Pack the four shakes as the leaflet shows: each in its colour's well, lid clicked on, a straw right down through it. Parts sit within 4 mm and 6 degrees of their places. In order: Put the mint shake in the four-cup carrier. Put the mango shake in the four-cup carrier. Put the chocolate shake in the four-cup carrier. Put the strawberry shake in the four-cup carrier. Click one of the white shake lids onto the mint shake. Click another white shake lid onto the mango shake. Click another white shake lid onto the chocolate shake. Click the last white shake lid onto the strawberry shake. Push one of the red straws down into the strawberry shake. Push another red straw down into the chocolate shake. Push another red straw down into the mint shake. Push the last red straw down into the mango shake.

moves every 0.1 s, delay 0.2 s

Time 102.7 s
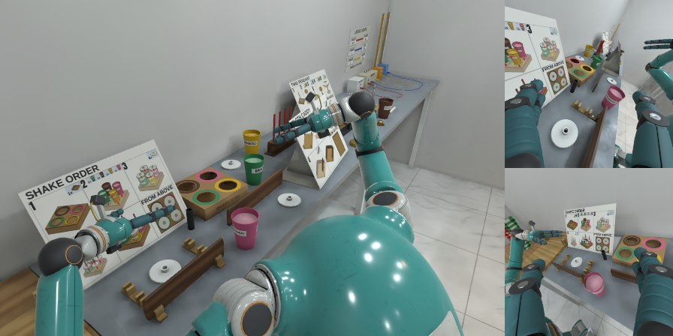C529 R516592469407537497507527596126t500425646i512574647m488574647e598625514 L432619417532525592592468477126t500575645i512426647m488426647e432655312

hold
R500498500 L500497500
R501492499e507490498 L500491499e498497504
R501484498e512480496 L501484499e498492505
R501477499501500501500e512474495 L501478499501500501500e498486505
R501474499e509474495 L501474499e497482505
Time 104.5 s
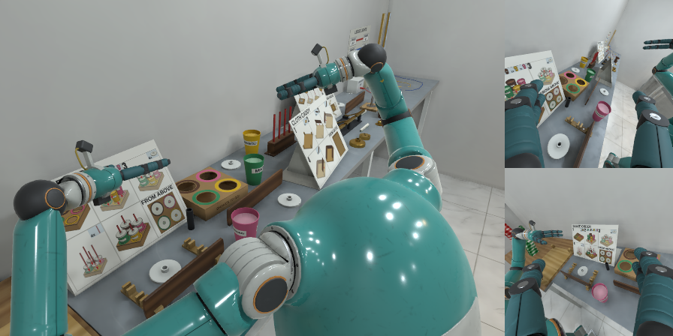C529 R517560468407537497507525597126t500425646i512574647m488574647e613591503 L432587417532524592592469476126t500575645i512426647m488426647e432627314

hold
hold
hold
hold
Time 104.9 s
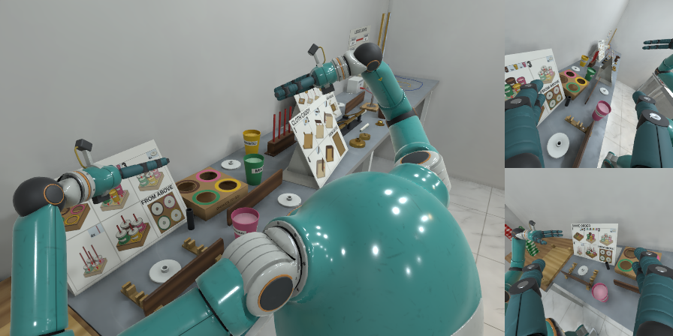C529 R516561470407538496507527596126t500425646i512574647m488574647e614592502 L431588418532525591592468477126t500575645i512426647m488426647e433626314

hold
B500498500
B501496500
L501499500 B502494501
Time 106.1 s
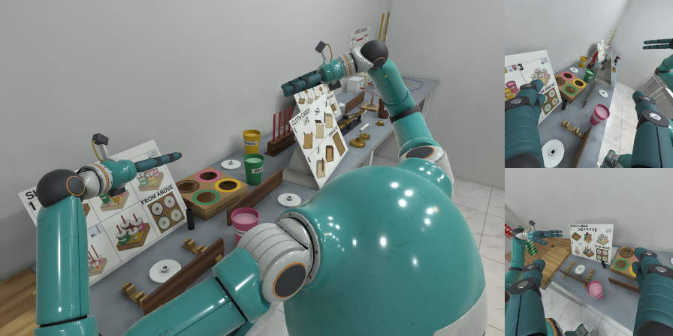C529 R523561478407538496507527596126t500425646i512574647m488574647e621591511 L439588425532525592592468477126t500575645i512426647m488426647e440626322

B506476502
B506475502
B507473502
B508471502
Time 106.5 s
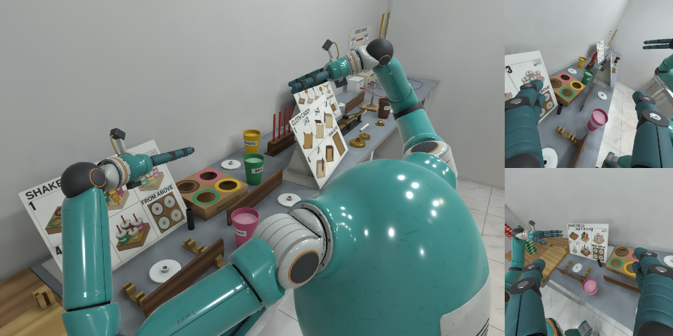C529 R529561485407538495506527596126t500425646i512574647m488574647e627591519 L445588432531525592592468478126t500575645i512426647m488426647e447626329

B508470502
B508468503
B508467503
B508466503
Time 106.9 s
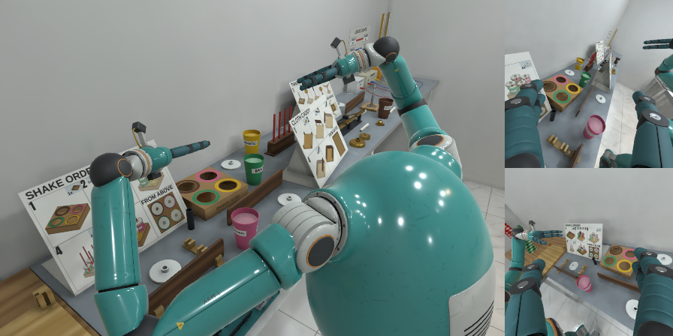C529 R537561495407538495505527596126t500425646i512574647m488574647e635591529 L454588441530525592592468478126t500575645i512426647m488426647e456626338

B509465502
B509464503
B510462503
B510462503
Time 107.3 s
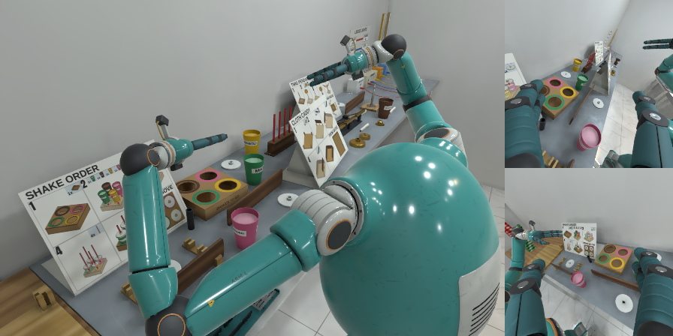C529 R547560506408538494505527596126t500425646i512574647m488574647e644591542 L463588452530525592592468479126t500575645i512426647m488426647e467626349

B510461503
B510461503
B510460503
B510459503
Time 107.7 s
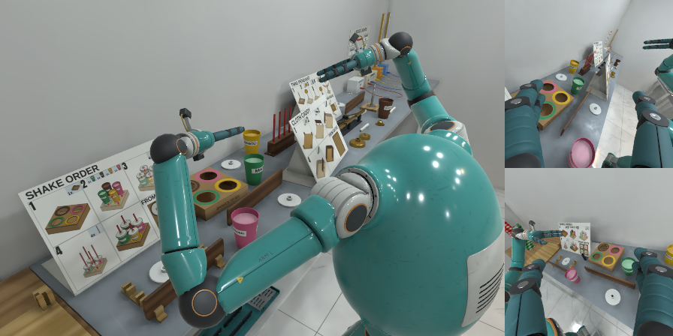C529 R557560520408538493504527596126t500425646i512574647m488574647e654591556 L474588464529525593593468480126t500575645i512426647m488426647e479626362

B510459503
B510459503
B511459503
B511460503
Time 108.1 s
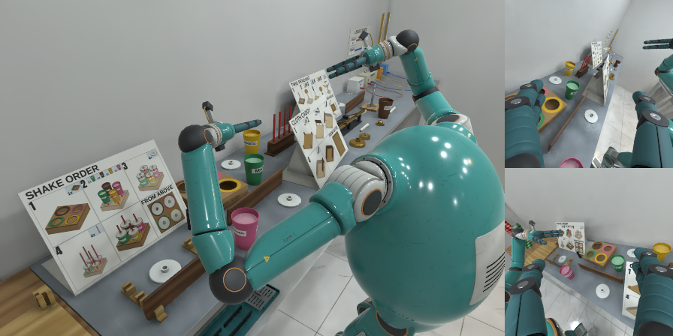C529 R568560533408537492503527596126t500425646i512574647m488574647e664591570 L486588478528525593593468481126t500575645i512426647m488426647e491626375

B510460503
B510459503
B510460503
B510460503
